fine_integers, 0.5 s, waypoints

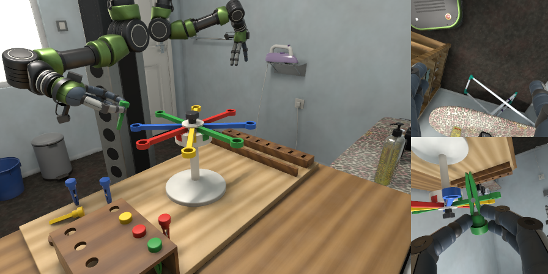R 210 -418 252, 64 62 -45, -68 73 6, 13, tips 0 -17 145, 12 9 146, -12 17 146. L 329 382 260, 0 0 -100, 17 99 0, 126, tips 0 75 145, 12 -74 147, -12 -74 147. Base. Camera 655 -944 449, -34 85 -41, 93 36 -3
21010,-41837,25236,-7247,19524,5171,1291,0,-1697,14466,1151,915,14631,-1152,1693,14605,32915,38180,26015,2636,31275,-19,12610,0,7518,14543,1151,-7410,14653,-1151,-7409,14653,0,0,0

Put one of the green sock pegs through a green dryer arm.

25416,-32274,28679,-5940,16354,6366,31,0,-847,14162,1152,141,14332,-1151,1017,14392,32934,38225,25997,2635,31267,-22,12610,0,7519,14543,1151,-7410,14652,-1151,-7410,14652,10,-16,-2
